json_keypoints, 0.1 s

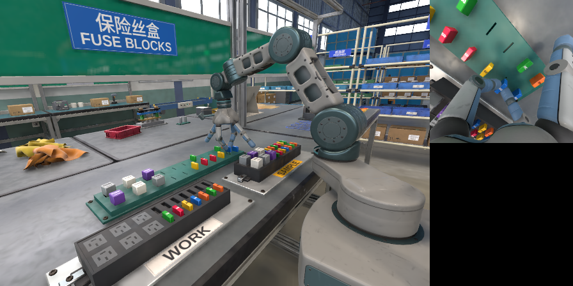R 569 -163 63, -8 0 -100, -5 -100 0, 6, tips 0 -14 157, 123 0 139, 0 11 157, -123 0 139. Base. Camera 69 504 326, 62 -73 -29, -77 -64 -4
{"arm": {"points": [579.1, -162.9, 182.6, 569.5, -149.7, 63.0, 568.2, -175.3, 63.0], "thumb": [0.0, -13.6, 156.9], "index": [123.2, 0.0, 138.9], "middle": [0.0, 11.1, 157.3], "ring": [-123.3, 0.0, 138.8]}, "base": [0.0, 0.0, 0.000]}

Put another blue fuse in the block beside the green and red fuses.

{"arm": {"points": [574.6, -146.6, 211.1, 565.1, -136.1, 91.5, 564.0, -156.1, 91.5], "thumb": [0.0, -3.7, 152.5], "index": [116.0, 0.0, 145.1], "middle": [0.0, -3.8, 148.9], "ring": [-116.1, 0.0, 145.0]}}
